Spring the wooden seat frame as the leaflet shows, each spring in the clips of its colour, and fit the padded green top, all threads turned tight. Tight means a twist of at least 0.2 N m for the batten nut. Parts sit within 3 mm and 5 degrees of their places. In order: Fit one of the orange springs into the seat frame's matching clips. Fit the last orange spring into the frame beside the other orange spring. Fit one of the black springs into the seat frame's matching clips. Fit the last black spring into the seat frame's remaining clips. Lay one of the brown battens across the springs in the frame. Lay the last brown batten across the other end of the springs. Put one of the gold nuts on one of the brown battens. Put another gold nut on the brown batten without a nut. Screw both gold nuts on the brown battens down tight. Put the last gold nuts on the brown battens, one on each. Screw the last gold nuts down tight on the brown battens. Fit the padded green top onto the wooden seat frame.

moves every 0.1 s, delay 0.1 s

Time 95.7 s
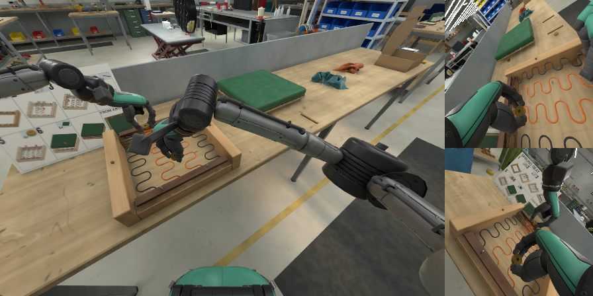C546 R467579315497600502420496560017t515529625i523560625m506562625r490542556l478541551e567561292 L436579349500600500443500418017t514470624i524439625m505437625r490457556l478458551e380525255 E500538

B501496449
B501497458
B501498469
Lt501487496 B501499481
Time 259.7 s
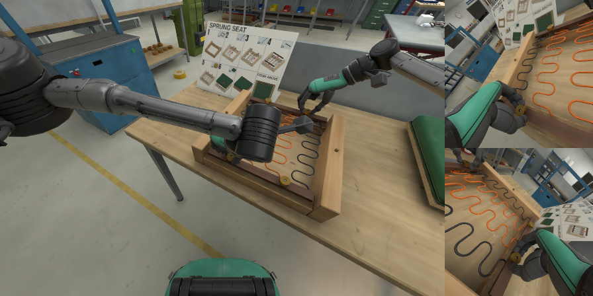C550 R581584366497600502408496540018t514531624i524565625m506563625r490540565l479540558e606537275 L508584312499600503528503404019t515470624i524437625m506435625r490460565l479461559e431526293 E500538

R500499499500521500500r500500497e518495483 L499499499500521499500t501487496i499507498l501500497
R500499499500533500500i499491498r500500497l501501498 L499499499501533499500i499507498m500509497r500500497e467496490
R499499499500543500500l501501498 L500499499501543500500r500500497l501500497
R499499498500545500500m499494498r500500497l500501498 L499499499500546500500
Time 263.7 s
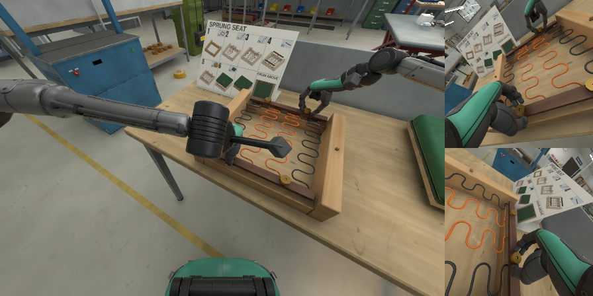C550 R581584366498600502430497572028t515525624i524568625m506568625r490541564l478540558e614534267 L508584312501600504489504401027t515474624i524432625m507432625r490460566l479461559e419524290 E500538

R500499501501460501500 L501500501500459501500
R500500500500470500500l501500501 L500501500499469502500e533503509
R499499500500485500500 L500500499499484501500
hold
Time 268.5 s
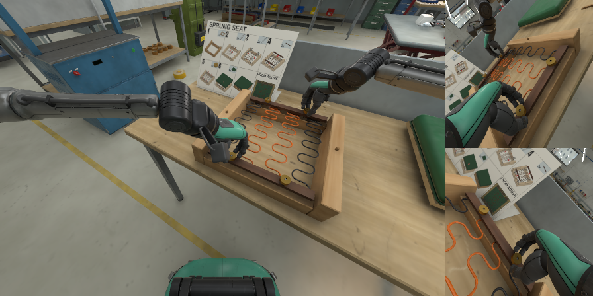C550 R580584366500600504501496600027t514526624i524568625m506568625r490540562l478540556e617530264 L507584312503600502421503439027t516474624i524432625m506433625r491459560l479461555e402528281 E500538

R502500501500458500500r500500502l500500502 L501500500500457500500
R501499501500458501500 L501500501500457501500r499499503l500500502e534497519
R501500501500456501500r500500502e488507517 L501500501500455501500r500500502l500500502
R501500501500455501500r500500502l501500501 L500500501500454501500r500500502
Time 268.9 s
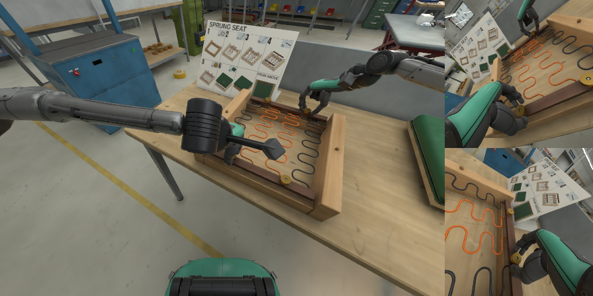C550 R581584366498600503444497583027t515526624i524568625m506568625r490540564l478539559e617533264 L508583312502600503472503404027t516474624i524432625m506432625r490459564l478460557e412527287 E500538

R500498501500458500500 L500500500500457501500
R500500500500463500500 L500500500500462502500r500501501l501500501e541500512
R499499500501476501500 L500499500500475502500e528495507
R500500500500490500500
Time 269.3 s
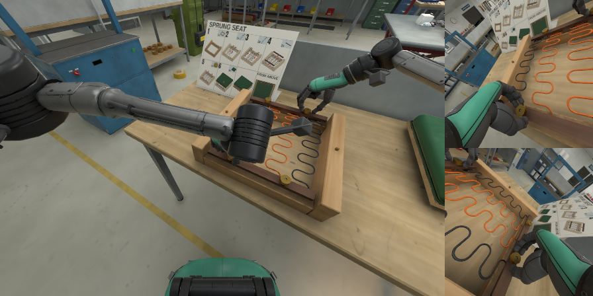C550 R581583366496600502407496537027t515526624i524568625m506568625r490540566l479539559e605536276 L508583312499600504531504405027t516474624i524432625m506432625r490460566l479461559e431526293 E500538

hold
R500499499 L500500499499500500500
Rt500501500m500499500 Lt499498500i500502500
Rt500506500i500494500m500496500 L500500499t499495500i500505500m501506501
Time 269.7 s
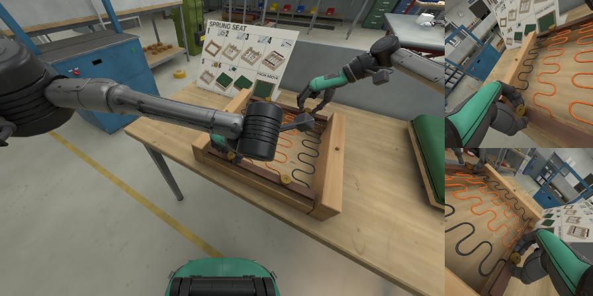C550 R581583366497600501407496535027t515526624i524568625m506568625r490540566l479539559e605536277 L508583312499600503533504406027t515474624i524432625m506432625r490460566l479461559e432526294 E500538

Ri500491500 Lm501509501
R500499499t500504500i500496500m500496500 L500500499500501500500t500495500i500505500m500504500
R500499499500501500500t500498500i499501500m500495500 Lt500499500i499501500
R500499499500503500500t500502500i499498500m500499500 L500500499500503500500t501490497i499504499m499505497r500500499l500500499
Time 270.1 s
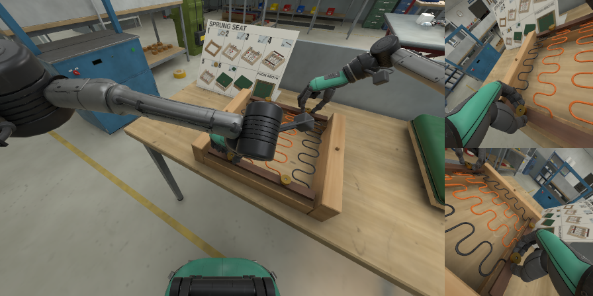C550 R581583366497600501407496536021t515529624i524564625m506564626r490540566l479539559e605536277 L508583312499600503532504405020t515471625i524436626m506435626r490460566l479461559e431526294 E500538

R500499499500505500500t501511497i499493498m500496498r500500499l500500499 L500500499500505500500t502483494i498508497m500509496r500500497l500500497
R500500499500513500500t502515496i499492498m500496497r500500497l500500497 L500500499500513500500t501485496i499507498
R500500499500522500500i499492498m500494497l501500497e519495480 L500499499500522500500t501487496i499508498m500508497r500500497e479494494
R500499499501532500500t502514496m499494498r500500497 L500499499500532500500r500500497l501499498
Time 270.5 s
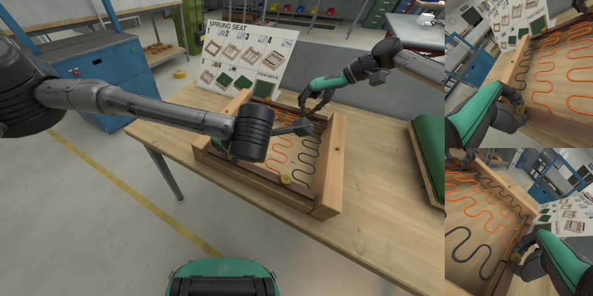C550 R581583366497600501413497548018t515531624i524563625m507564625r490540564l479539558e608536274 L508583311499600503519503402018t515469624i524436625m506436625r490460563l479461557e429526293 E500538

R499500499500540500500m499493498r500500497l501501498 L499500499500541499500l501499498
R499500499500544500500t502514496i498492498l500500498 L499499499500544499500r500500497l501499498e456500482
R499500500500543500500t503516495i498491497m500492497r500500497l500500498 L499499499500543499500t501486495r500500497l500500498
R499500500500542500500t504519493i498489496m500491496r500501497l500500498 L499500499500542499500t501483495i498510497m500509497l500500498
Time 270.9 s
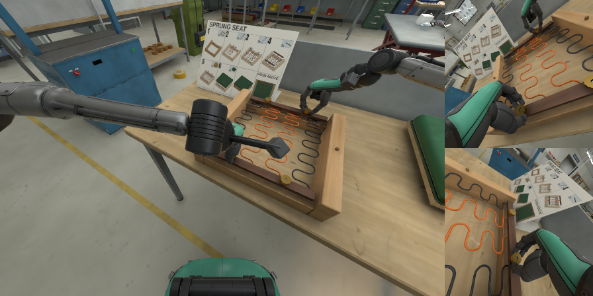C550 R581583366499600503453497588017t514531624i524563626m506564625r490540561l479540555e616532264 L508583312501600503462503408018t515469624i524436626m506436625r490460560l479460554e414525288 E500538

R499500500500541500500t504520493l500501498 L499500499500542499500t501481494i498511496m500510496r500499498l500500498e474497483
R499500500501541500500r500501498l500501498 L499500499500542500500m500511496r500499498l500499498
R499499500501541500500r500501498l500501498 L500500500500541500500
R499499501500541500500 L500500500499540499500r500499499
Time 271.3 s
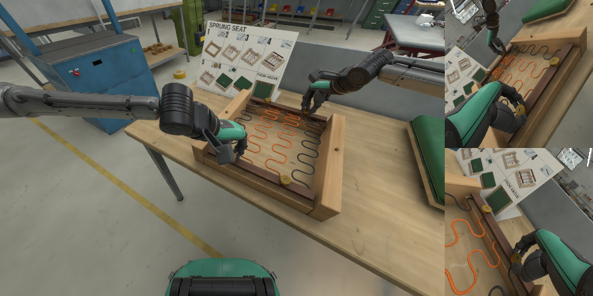C550 R580584366500600504510496599016t514531624i524562625m506563625r490541558l479541552e617529263 L507584312502600502416503446017t515468624i524436625m506436625r490459557l478459552e403525281 E500538

R499499502499541500500 L499500501499540499500
R500499502499542499500t505519494r499501499l500501499 L499500501500542499500e509526508
R500499502500548499500 L500500501500548500500t502481493m499510496r499499499e518534513
R500499502500551499500 L499500501500551500500
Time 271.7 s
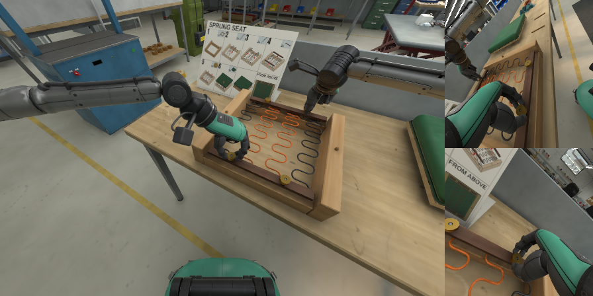C550 R580584366502600503571496570016t513531624i524561625m506563624r490542556l478542551e607528275 L507584312503600500401503512017t515469624i524437625m506437625r490458557l478459551e405535284 E500538

R500499502499547499500e461498532 L500500501500548499500
R500499501499538500500t506521493i498492497r500501500 L500500501500538499500
R500499501500522500500 L500500501500521499500
L500500500500507500500t500482494r500499499
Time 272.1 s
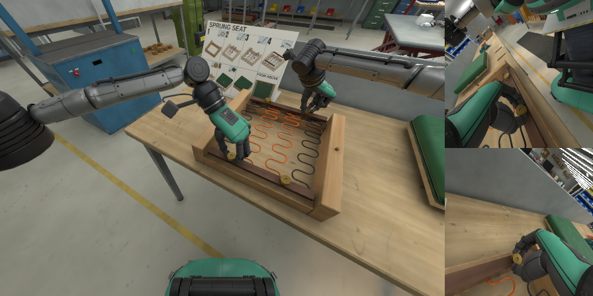C550 R580584366503600502597497525016t513530624i524561625m506563624r490543556l478542551e595529284 L507584312503600498421504561017t516468624i524436625m506437625r490458556l478459551e416540289 E500538

Lt499488497i499508498m500507498
hold
R500499501499500500500t505514496i499494498m500495498 Lt499492498i499505499m500504499
R500498501499499500500t501503500i500499500m500499500 L500500500500499500500t500497499i500501499m500501499
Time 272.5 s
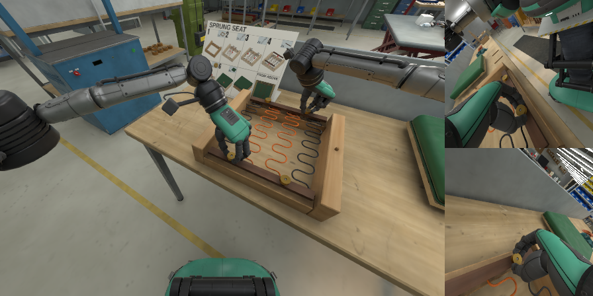C550 R580584366503600502597496524016t513530624i524561625m506563624r490543556l478542551e595529285 L507584312503600498422504562018t515469624i524436625m506437626r490457556l478459551e417540289 E500538

R500498501499495500500t500499500i500501500m500501500 L500500500500494500500t501500500i500499500m500499500
R500499500499485500500t500499500i500502500m500501500 L500500500500485500500t500501500i500498500m500499500
R500500499499474500500t501499500i500503500m500502500 L500499500500473500500t500501500i500498500m500498500e478493490
R500500498500461501500t500498500i500503500m500502500e531496476 L499500499500460501500t500502500i500497500m500497500
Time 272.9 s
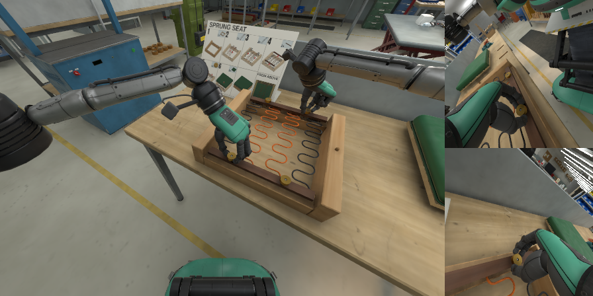C550 R580584366503600502592496538021t513528624i524562625m506565625r490543556l478542551e597528283 L507584312503600498413504549021t515471624i524434625m506435626r490457556l478459551e414540288 E500538

R500500497500452501500t500498499i500503500m500503500 L500499498500452501500t501503500
R501499497500452500500m500501500 L500499497500452500500
R501500498500456500500t500499500i500502500r500499501l500499501 L501499497501456499500i499500500r500501501
R500501499500458501500t501499500i500502500m501500500r500500503 L501499498501458500500t500501500m500499500r500501502l501502503
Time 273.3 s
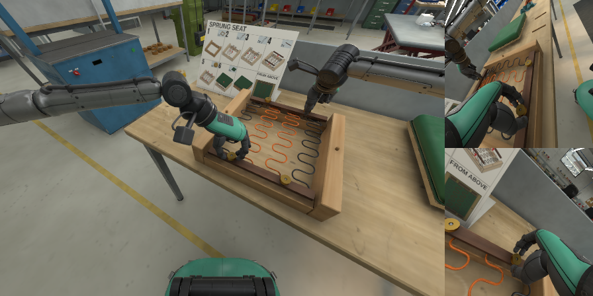C550 R580583366502600504544496590026t513526624i524566625m506567625r490543556l478542551e613529269 L507584312503600501402503478027t516474624i524432625m506433626r490458556l478459551e402531281 E500538

R500500500500458501500m500501500r500499504l501498505e515503480 L501499499500457500500r500502506l500502505
R501500499499457501500m500501500r500497505l501499503 L501499500500456500500t499501500r500501504l500501504
R502499499500457501500i500501500r500498506l501499506 L501499500500457500500m501500499l500500502
R502500500500458501500r500500504 L502499500500457500500r500500502l501500502
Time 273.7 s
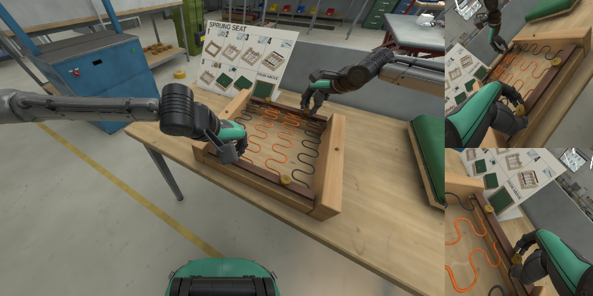C550 R580584366500600503484497599027t514525624i524567625m506568625r490540562l478540555e618530262 L507584311502600502433503426027t515474624i523432625m506432626r490459561l478460555e404528283 E500538

R502499501500459501500r500501503l500499504 L502500501500457500500
R501499501500457501500r500500502l500500502 L501500501500456501500r500500502
R501499501501456501500t501500501l500500501 L501500501500455501500r500500502l500500502
R501499501501456501500 L501500500500456501500r500500502e546501517
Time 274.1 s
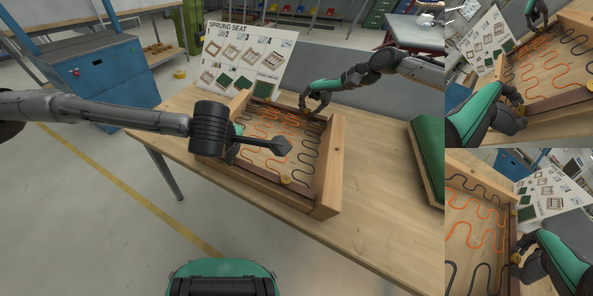C550 R581583366498600502436497576028t514525624i524568625m506568625r490541565l478539559e616533265 L508584312501600503482503402028t515475624i523432625m507432625r490459563l479461557e414529288 E500538

R501499501500459500500 L501500500500458502500r500500502l500500502e546493513
R500499500500470500500 L500499500500469502500r500500502e535488508
R499499499501486500500 L500499499
hold
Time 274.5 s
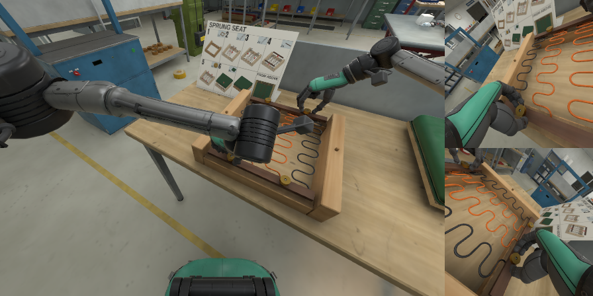C550 R581584366496600502407496536028t515525625i524568625m506568625r490540566l478539559e606536276 L508584312499600504532504405028t515475624i523432625m507432625r490459565l478461559e431527293 E500538

R500498500500500500500
hold
hold
Rt500502500i499501501
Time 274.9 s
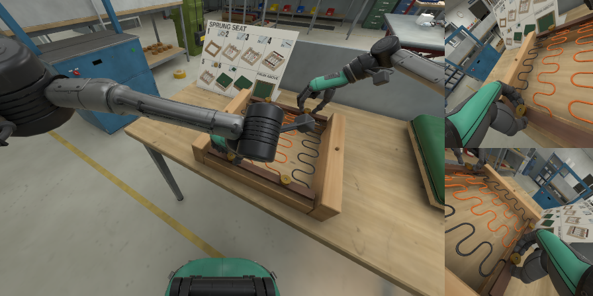C550 R581583366496600502407496535028t515525625i524568625m506568625r490540566l478539559e605536277 L508583312499600504532504405028t515475624i523432625m507432625r490459566l478461559e432526294 E500538

R500500500t500506500i499496501m500496501 L500500500t500495500i500505500m500504500
Ri500491500m500496500
R500500500t500506500i500494500m500495500 Li500505500m500504500
R500500500500501500500t500501500i500498500m500494500 L500500500500501500500t500496500i500501500m500499500
R501500500500503500500t500503499i499498499m500499500 L500500499500503500500t500494498i500504499m500503499
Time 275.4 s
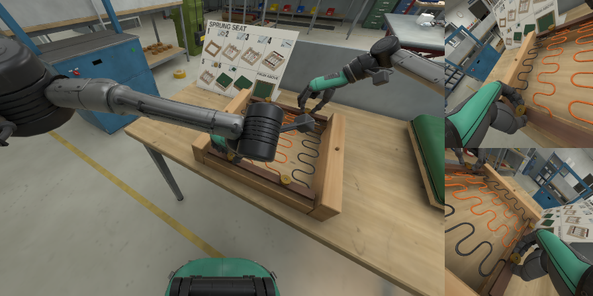C550 R581583366496600502407496535020t515529625i524563626m506565625r490540566l478539559e605536277 L508583312499600504532504405021t515471624i523436626m507435625r490459566l478461559e432526294 E500538

R501500499500507500500t501511497i499494498m500497498r500500499l501500499 L500500499500506500500t501486496i499507498m499507498r500500497l501500497
R500500499500515499500t501518494i499491497m500494496r500500497l501500497 L500500500500514500500t502480493i499511496m499511496
R500500499500524500500t502518494i499490497m500492496 L500500500500523499500r500500497e476494493
R500500499500534500500t502517495r500500497 L499500499500533499500t501480493i498511496m500510496r500500497l501500498
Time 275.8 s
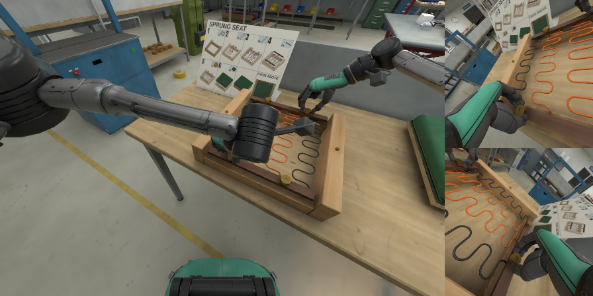C550 R581583366497600502411496546018t515531624i524563625m506564625r490540565l479539558e608536274 L508584312499600504522504402018t515469624i524437625m506436625r490459563l479461557e429526293 E500538

R499500499500541500500t503515496m500493498r500500497l501500498 L499500499500541500500t501487496i499507498m500507498l501500498
R499500500500544500500t503516495i497490497l501501498 L498500499500544500500t501486496r500500497l500500498
R499500500500544500500t504518494i497489497m500492497r500500497l500500498 L498500499500543499500t501484495i499508498m500508497r500500497l500500498e460502481
R498500500500543500500t504521492i497488496m500491496l500500498 L499500500500542499500t501481493i498510497m500510496l500500498
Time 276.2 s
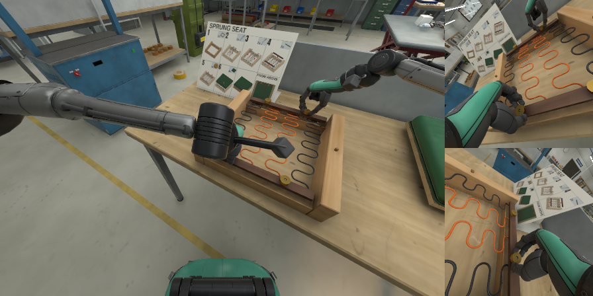C549 R581584366499600503449497586017t514531624i525563625m506563625r490540561l479540555e617534264 L508584312500600503468503405017t516469624i524437625m506436625r490460561l479461555e414526288 E500538

R499500500500543500500r500501497l500500498 L499500500499542499500r500499497l500499498e474498484
R499500501500543500500l500501498e494500509 L498500500499542499500l500499498
R499500501500543500500t505521493r500501498l500501498 L498500501500542499500
R499500501500542500500 L499500501500541499500
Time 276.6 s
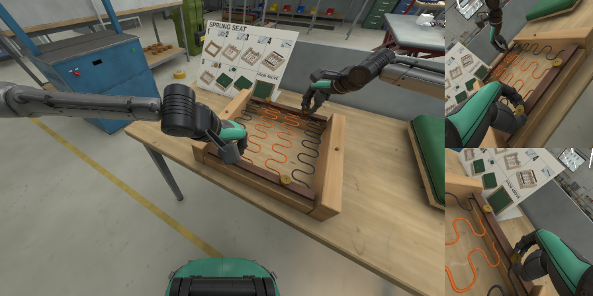C550 R581584366500600504508497600016t514531624i524562625m506563625r490541558l479540553e617532263 L507584312502600502419503441017t515468624i524438625m507436625r490459557l479460552e403525281 E500538

R499500501500542499500r499501499l500501499 L499500502500540499500r499499499l500499499
R500500502499545499500 L499500502500544500500e511531509
R500500502499549500500 L500500502500549500500
R500500502499549500500t506522493r500501499e462495535 L500500502499548499500
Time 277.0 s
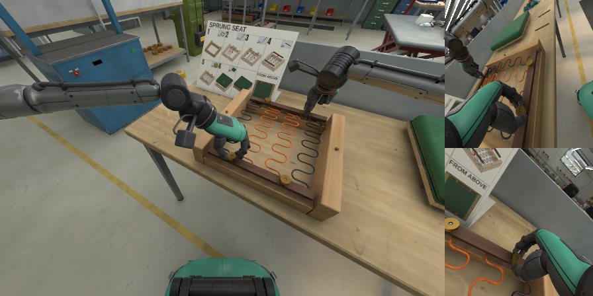C550 R580584366502600503564496577016t514531624i524562625m506563625r490542557l478541551e609532273 L507584312503600501400503498017t516468624i524438625m507436625r490458556l478459551e403532283 E500538

R500499502499544499500 L500500502499543499500
R500499502499531499500 L500500502500531500500
R500499501500515500500
L501500500500504501500
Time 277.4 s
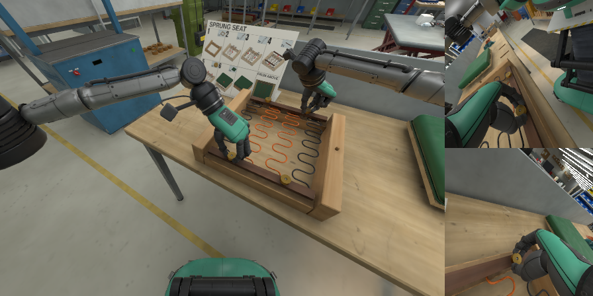C550 R581584366503600502596496527016t513531624i524561625m506563625r490543556l478542551e596531284 L507584312504600498416504554017t516468624i524438625m507436625r490458556l478459551e414539288 E500538

hold
L500500500
hold
R500499500499500500500 Lt499483494i499509497r500499500
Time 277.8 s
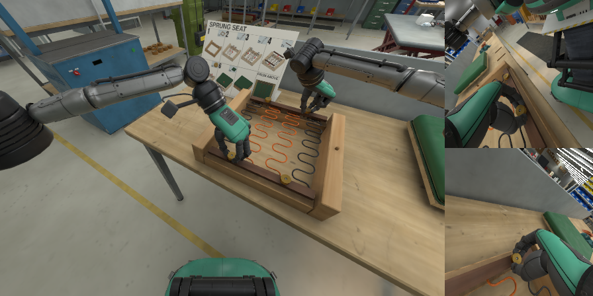C550 R580584366503600502597496524016t514531624i524562625m506563625r490543556l478542551e595531284 L507584312503600498418504557017t516469624i524438625m507436625r490458556l478459551e415539289 E500538

R500499501t505515496i499493498m500494498 Lt499490497i499505498m500506498
R500499502499499500500t501504499i500498499m500499499 L500499500500498500500t500497500i500501500m500501500r500500499
R500499502499495500500t500499500i500501500m500501500 L500499501500494500500t501500500i500499500m500499500r500501500
R500499502500485500500t500499500i500502500m500501500 L500500500500485500500t501501500i500498500m500498500
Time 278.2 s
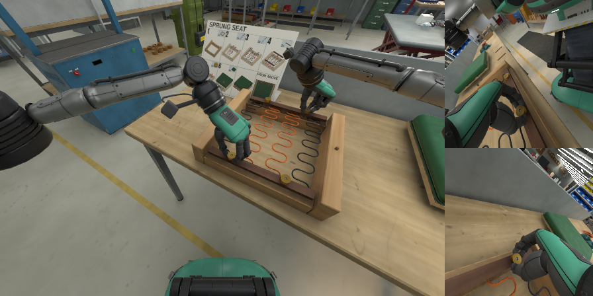C550 R580584367504600502597496525018t513529625i525562625m506563625r490543556l478542551e595531285 L507584312503600498417504555019t516470624i524437625m507435625r490458556l478459551e415539289 E500538

R500500500499474501500t501499500i500503500m500502500e522496484 L500500500500474501500t500501500i500498500m500498500
R500500498499461501500t501499500i500503500m500502500 L500500499500461501500t500502500i500498500m500498500e474487486
R500500498500453500500t500497499i500504500m500504500 L501499498500453500500i499498500m500498500
R501500497500453500500t500497499m500502500 L501499497500454499500
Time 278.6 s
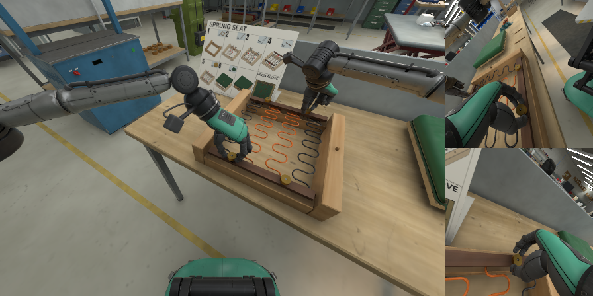C550 R580584367502600502576496564024t514527625i524565625m506566625r490543556l478542551e603530278 L507584312502600500401502514023t516471624i524434625m507432625r490459556l478459551e408537285 E500538

R501501498500456500500 L501499497500457499500i499499500m500500499l500500501e488479491
R501500499500457501500t500499500i500501500r500500503l500499501 L501500498500458500500t500501500i500499500r500500503e495485496
R500500499500456501500r500499504l501498505 L501500499499457501500t499502500m499500500r500501503l501502505
R501499499500456501500t501501500i499501500r500498507l500499504 L501500500500456500500r500501507l501501503
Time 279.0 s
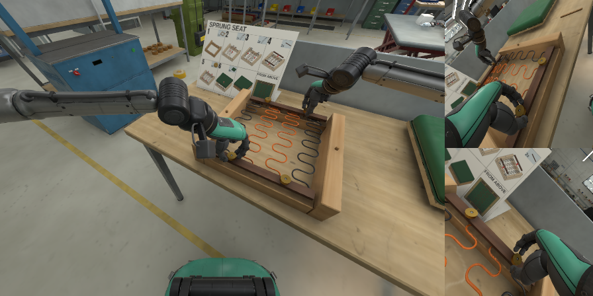C550 R580584366501600504522496597028t514524624i524567625m506568625r490542557l478541552e615532267 L507584312503600502412503453025t516472624i523433625m507432624r490459558l478459552e401529281 E500538

R502500499500456501500m500501500l500499503 L501499501501456500500m500500501
R502499500500457501500t501501500r500501503l500500502e501503499 L502499501500457500500l500500502
R502500501500456501500r500500502 L502499501500456500500i500499500r500500502
R501499501500455501500r500500502l501500502 L501500501500455501500t500501500r500500502e541498520
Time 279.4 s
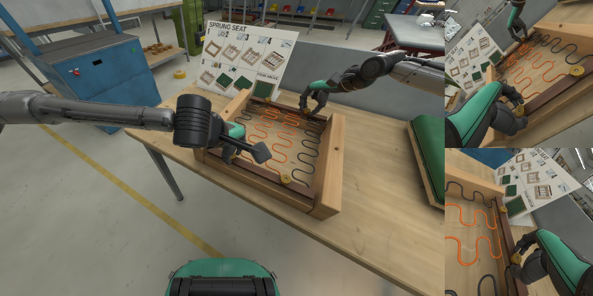C550 R581584366499600503460497592028t515525624i523568625m506568625r490541563l478540556e617533263 L508584312502600503456503410027t515474624i523432625m507432626r490460563l478460555e408529285 E500538

R501499500500454501500e481514524 L501500501500454501500r500500502l500500502
R501499500501456500500l500500502 L501500501500456501500
R500501500500460500500r500499501l500500502 L501500500500461501500e542500512
R500500500500474500500 L500500500499475502500l501500501
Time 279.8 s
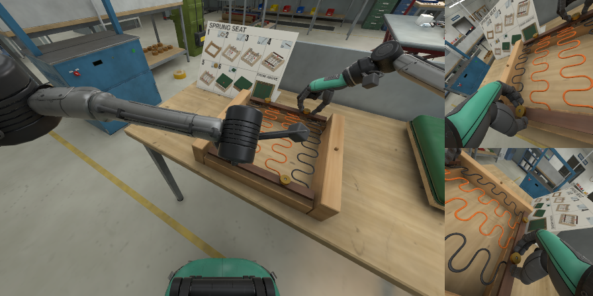C550 R581584366497600502413496550028t515525624i523568625m506569625r490541565l478540558e610538272 L508584312501600504518504402028t515475624i523432625m507432626r490460566l478460558e425529292 E500538

R499499500
L500499499
L500500498500500500500l500501501
R500499500500500500500 L500500499
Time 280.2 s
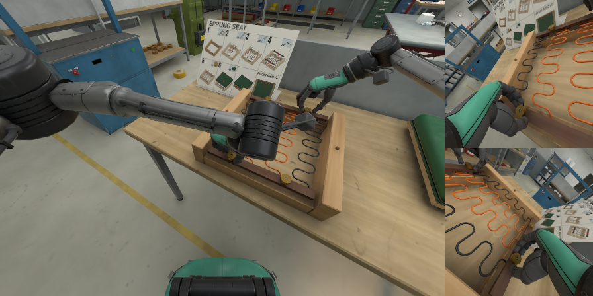C550 R581583366496600502407496535028t515526624i523568625m506569625r490540566l478540559e605538277 L508583312499600503532504405028t515475624i523432625m507432626r490460566l479460558e432528294 E500538

hold
hold
hold
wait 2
R500499499
